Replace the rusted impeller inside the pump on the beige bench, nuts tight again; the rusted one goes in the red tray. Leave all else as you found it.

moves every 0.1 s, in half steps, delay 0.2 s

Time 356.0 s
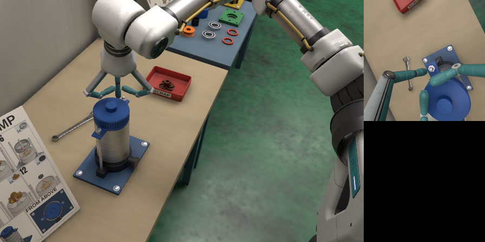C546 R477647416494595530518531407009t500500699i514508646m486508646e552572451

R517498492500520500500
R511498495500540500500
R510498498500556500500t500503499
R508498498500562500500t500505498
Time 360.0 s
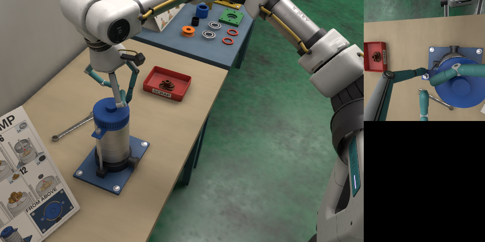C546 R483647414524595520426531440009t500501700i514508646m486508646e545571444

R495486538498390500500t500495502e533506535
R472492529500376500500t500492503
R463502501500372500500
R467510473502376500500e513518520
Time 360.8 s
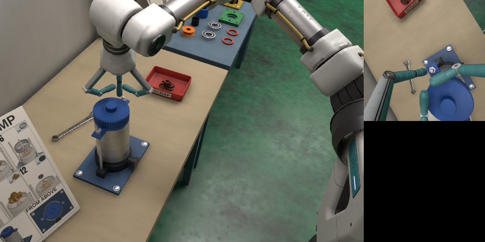C546 R477646417496595531514531406009t500501699i514508646m486508646e552572451

hold
hold
R505502497
R507506496
R513506493
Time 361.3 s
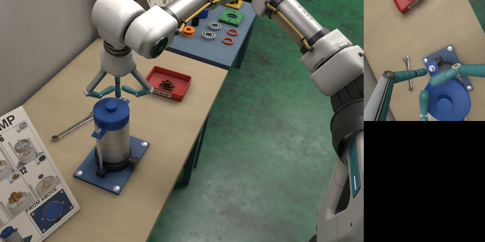C546 R476646416494595531518531407009t500501699i514508646m486508646e552572451

R518504490500502500500
R517500492500518500500
R511498495500538500500
R510500498500552500500
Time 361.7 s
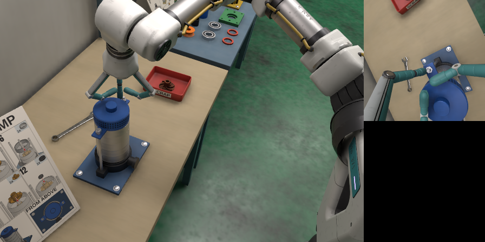C546 R478647415494595531517531407010t500498700i514508646m486508646e553573452

R508500498500558500500t500505499
R507500496500560500500t500506498e481494480
R508500498500558498500
R509494510500542498500t500508497
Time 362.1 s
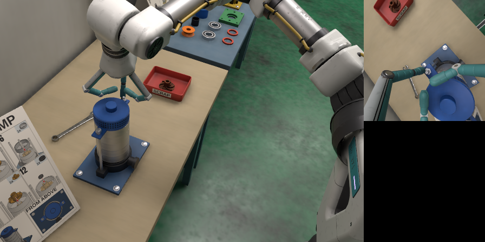C546 R479647416502595531491531405012t500496701i514508646m486508646e551573450

R510488524500520500500t500508497
R500482527500490500500t500508497
R488480519500466500500t500503499
R478486503500450500500t500498501
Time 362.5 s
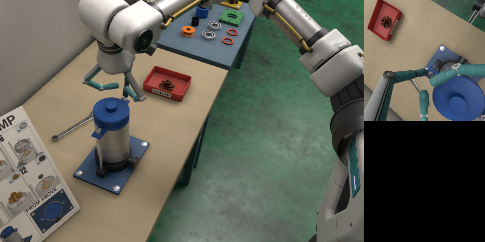C546 R481646418509595530472531409011t500503699i514508646m486508646e550572448

R477494489500442500500t500496502
R486502477500440500500e506508509
R497508470500442500500e509506510
R502508475500460502500t500499500
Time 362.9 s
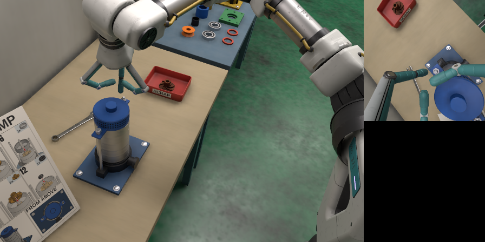C546 R477645419501595531497531405010t500501699i514508646m486508646e551572450

R505504485500478502500
hold
R501500496
hold
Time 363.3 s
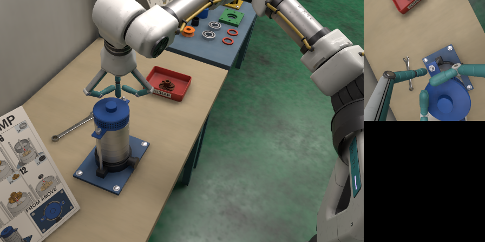C546 R476646416494595530518531407009t500500700i514508646m486508646e552573451

hold
hold
R501472498
R501448498500506500500
R500424492500520500500
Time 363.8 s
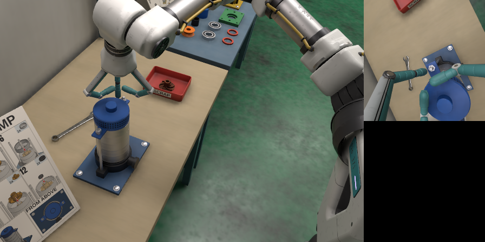C546 R476646416494595530518531407009t500500700i514508646m486508646e552573452

R498418484500540500500
R493436471500568500500e468452444
R491462461500592498500e457442422
R489482455501610498500e453452416
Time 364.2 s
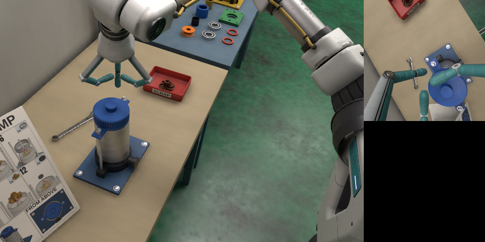C546 R476634414499595530500530405009t500500700i514508646m486508646e550567447

R489490455502618500500e449476424
R491494455502622500500e456492436
R492496457500622500500e465496449
R494498458500622500500
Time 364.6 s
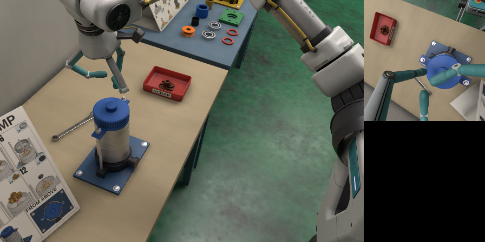C546 R476632408517595526450531419009t500500700i514508646m486508646e544561436

R494498458500622500500
R494498458502622500500e489500480
R495498460500622500500e498494492
R498496457500622500500e510494508
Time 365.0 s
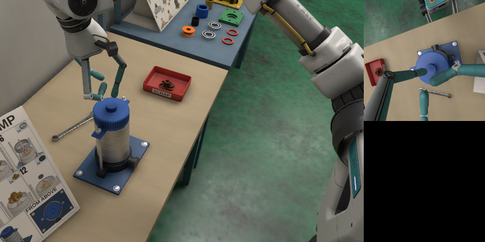C546 R475632399531595507407531479009t500500700i514508646m486508646e539560428

R501496459500622502500e518494524
R501498459500618500500e528490530
R501498463500612500500e534482531
R502510467500592500500e531484526
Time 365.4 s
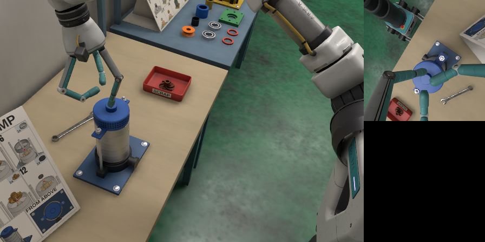C546 R474632392529595489412531536009t500500700i514508646m486508646e541558429

R502524475500568500500
R500544484500540500500
R498556490
R497558495
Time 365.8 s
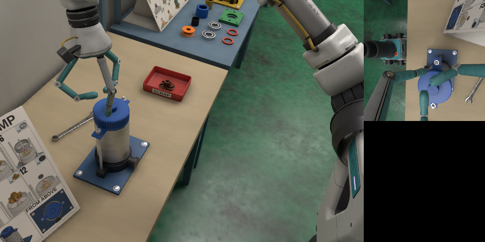C546 R474635387520595477440531574009t500500700i514508646m486508646e546555433

R495552497
R497534497
hold
hold
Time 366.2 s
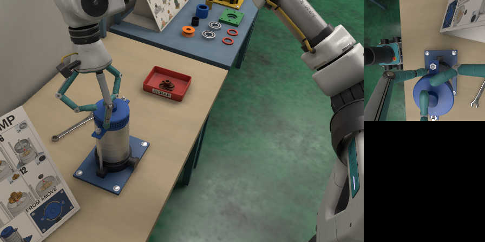C546 R473644386519595475444531577009t500500700i514508646m486508646e545558435

hold
hold
R499504496e495504497
R497508497e493506496
R489506496e488508491
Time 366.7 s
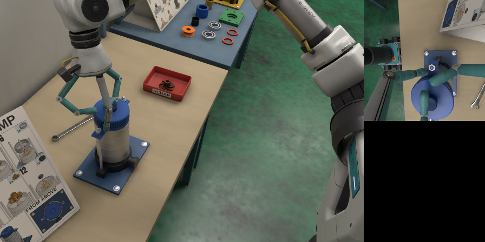C546 R473645386519595475444531577009t500500700i514508646m486508646e544560435

R483504498500504500500e488510491
R487500497500522500500e498502499
R493498496500542500500e512502518
R497498495500556502500t500503499e524502531
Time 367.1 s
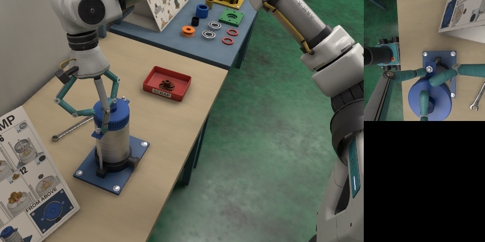C546 R471647386519595475444531577009t500499700i514508646m486508646e543560434

R497496495500562502500t500504498
R497496495500564502500t500506498
R495496495500566502500e531490528
R493496497500566502500t500508497e532496531
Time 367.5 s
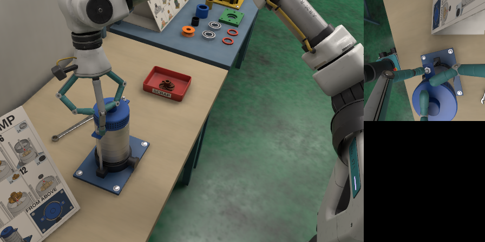C546 R471647385512595472466531589011t500496701i514508646m486508646e546559437

R494496501499568502500t500509497
R495498503498566500500
R497498507500566500500t500510496
R499496506500566500500t500511496e530460497
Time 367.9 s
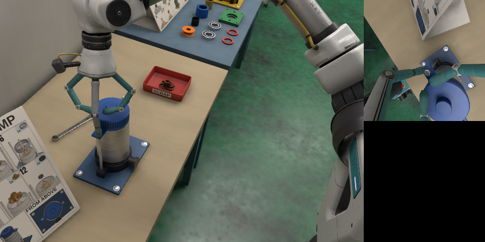C546 R469647384500595469500531595012t500496701i514508646m486508646e551557441

R500496508500564500500t500512496
R491490506500546500500t500513495
R482484500502520500500
R486482483502470500500t500512495
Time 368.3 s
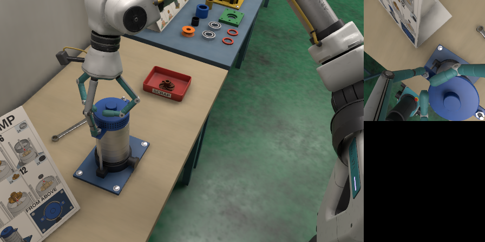C546 R467647384489595470534531589011t500496701i514508646m486508646e556551442

R502482465502422500500e455544492
R525486465500390500500t500495502e455558500
R543492482500376500500t500492503e460560505
R539502509498372500500t500492503e457562502
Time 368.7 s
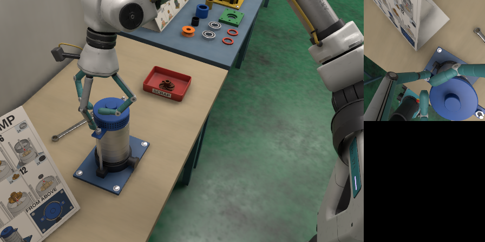C546 R465645383492595471527531591015t500509696i514508646m486508646e553553440

R522510532498376500500
R507516531498410499500t500498501
R498516517500450498500
R491508504
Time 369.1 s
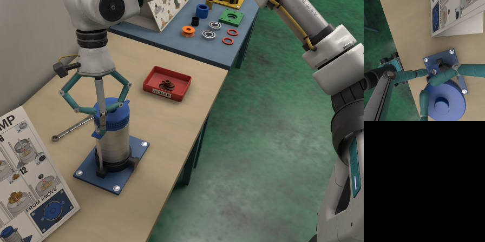C546 R472645383512595472461531587010t500501699i514508646m486508646e547562440

R485502497502498501500
R486500495500520500500
R493500496500540500500
R497498495500556502500e525480517
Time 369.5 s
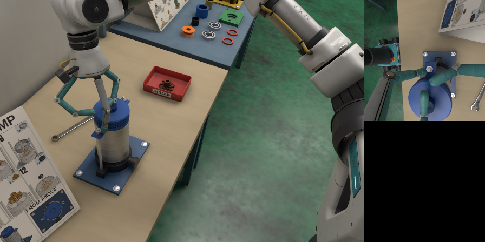C546 R471647386518595475444531577009t500500700i514508646m486508646e543566438

R496498493500562502500t500503499
R494498493500566502500t500504499
R495498495500568500500t500506498
R494498499500568500500
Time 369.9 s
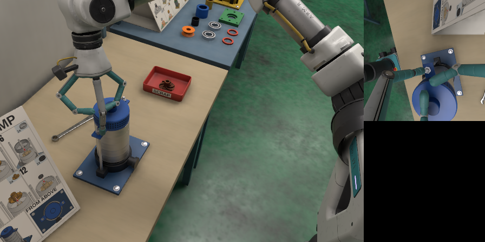C546 R471647385512595471465531588011t500496701i514508646m486508646e546563440

R496496501500568502500t500508497e533468511
R497496503500566502500t500509497
R497496505500566502500t500510496
R500496508500568500500t500511496e533460498
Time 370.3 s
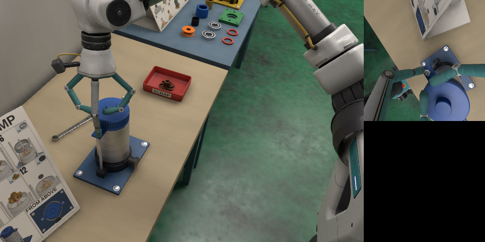C546 R469647384501595469500531595012t500495701i514508646m486508646e551559442

R498496509500564500500t500511495e529458493
R489490507500546500500t500512495
R480484501500520500500t500513495
R486482483500470500500
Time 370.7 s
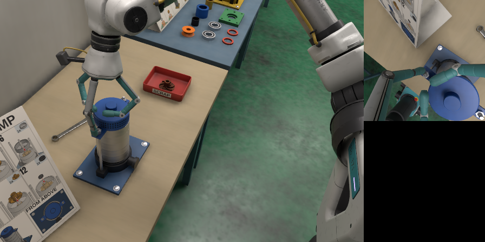C546 R467647384489595471534531589012t500496701i514508646m486508646e556552442

R501482463500424500500e455544492
R527488465500390500500t500495502e452558499
R543492482500376500500t500492503e460558503
R540502511500372500500e457564502
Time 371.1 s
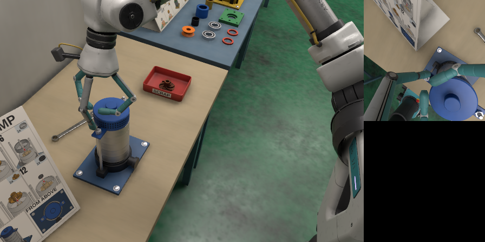C546 R465645383492595470527531591015t500509696i514508646m486508646e553553440

R522508532498376500500e455558490
R507510531498410500500t500499501e463548490
hold
hold
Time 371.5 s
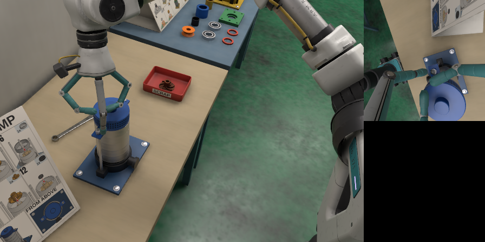C546 R472645383512595472461530587009t500501699i514508646m486508646e547562440

R504496499502494500500
hold
hold
hold
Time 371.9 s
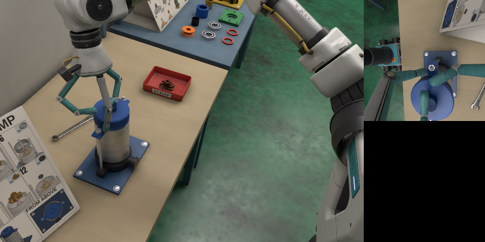C546 R473646386518595475444531576009t500500700i514508646m486508646e544565439

R500504498
R497508497
R489508496
R483504496500504500500
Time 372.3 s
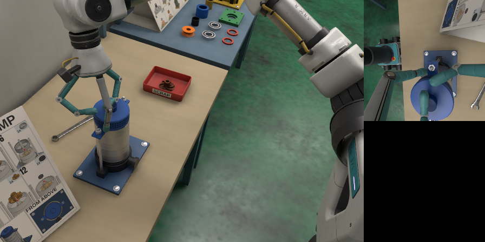C546 R473646386519595475443531576009t500500700i514508646m486508646e544565439

R486500495500522500500
R494498493500540500500
R497496495500556502500t500501499e527482520
R496498493500562502500
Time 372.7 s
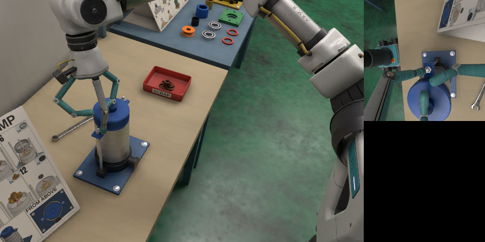C546 R471647386517595474451531582010t500498701i514508646m486508646e543566439

R494496493500566502500t500503498
R495498495499566502500t500505498
R493496497499566502500t500507497e535472516
R494496501500566502500t500508497
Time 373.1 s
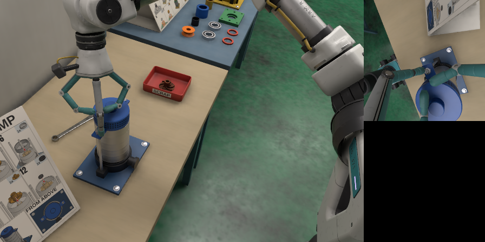C546 R470647384506595470482531593012t500495701i514508646m486508646e548562442

R497496503500568500500t500509497
R497496505500568500500t500510497
R500496508500566500500t500510496e533460500
R500496508500562502500t500511496
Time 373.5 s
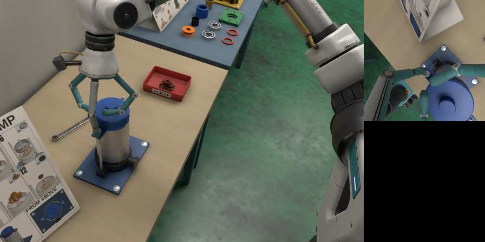C546 R468647384495595469518531593012t500496701i514508646m486508646e554557443

R489490507500546502500t500511496
R482484500500520500500t500512495
R486482483500470500500t500511495
R501482463502422500500e453546491
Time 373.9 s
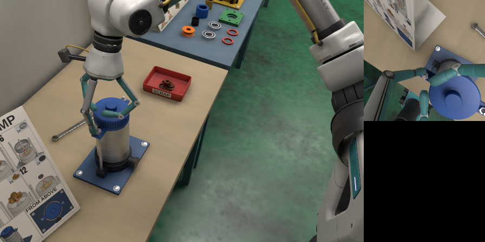C546 R466647385486595472541531585009t500499700i514508646m486508646e557551442

R527488465502390500500t500496502e452556497
R542492480500376500500t500493504e457558500
R538500512500372500500t500493503e456560498
R522510534498376499500e452560489
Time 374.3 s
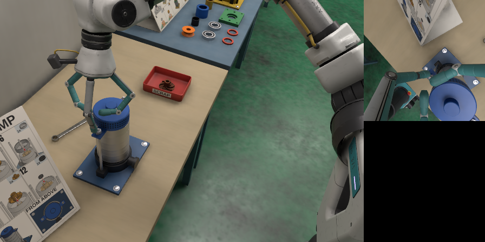C546 R468644381499595470503530595013t500506697i514508646m486508646e551556441

R507516531498410499500e460548487
R498516517e471534488
R491508504500480500500
R485502497502498500500
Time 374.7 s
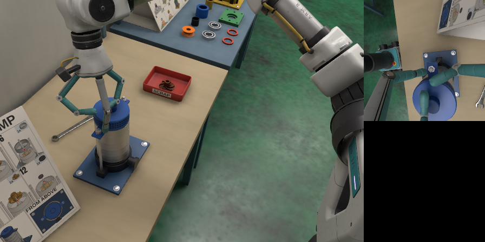C546 R472646385517595474447531579009t500501699i514508646m486508646e545565440

R486500495502520500500
R494498493500540500500
R496498493500556502500t500501500
R496498493500564502500e532476521
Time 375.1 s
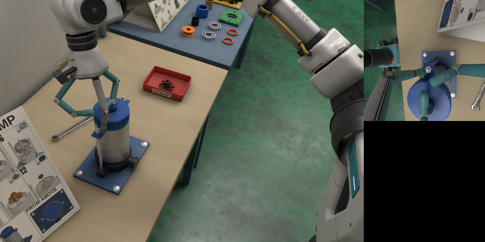C546 R471647386518595474448531580010t500499700i514508646m486508646e542567438

R494498493500566502500t500503499
R493496496500566502500t500505499
R493498497500566502500t500506498
R494498501500568502500t500507498
